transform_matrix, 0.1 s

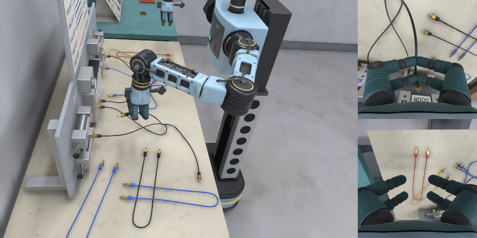R 288 -373 190, 0 0 -100, 1 100 0, 35, tips 19 -26 110, 19 26 110, -19 26 110, -19 -26 110. L 461 360 159, 10 2 -100, -20 98 0, 0, tips 19 3 108, 19 -7 108, -19 -5 108, -19 5 108. Base. Camera 483 1154 842, -17 -74 -65, -99 13 11
right matrix: -1.000 0.006 -0.002 0.288 0.006 1.000 0.003 -0.373 0.002 0.003 -1.000 0.190; gripper: 0.035; thumb: 0.019 -0.026 0.110; index: 0.019 0.026 0.110; middle: -0.019 0.026 0.110; ring: -0.019 -0.026 0.110
left matrix: -0.976 -0.197 0.097 0.461 -0.196 0.980 0.019 0.360 -0.099 -0.001 -0.995 0.159; gripper: 0.000; thumb: 0.019 0.003 0.108; index: 0.019 -0.007 0.108; middle: -0.019 -0.005 0.108; ring: -0.019 0.005 0.108
base: 0.000 0.000 0.000

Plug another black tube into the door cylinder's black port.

right matrix: -1.000 0.006 -0.001 0.288 0.006 1.000 0.004 -0.373 0.001 0.004 -1.000 0.191; gripper: 0.036; index: 0.019 0.027 0.110
left matrix: -0.992 0.009 0.126 0.507 0.009 1.000 0.001 0.348 -0.126 0.002 -0.992 0.148; thumb: 0.019 -0.009 0.095; index: 0.019 0.013 0.088; middle: -0.019 0.014 0.088; ring: -0.019 -0.014 0.087
